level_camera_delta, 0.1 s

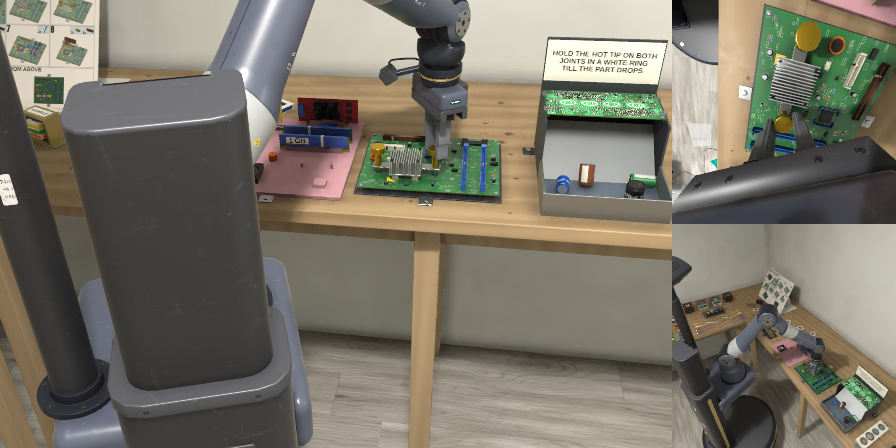R 152 601 1133, 0 100 0, -35 0 94, 26. Base. Camera 1469, -2 55 83, 100 3 0

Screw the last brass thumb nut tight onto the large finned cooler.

R499501500501559499474 B500500500
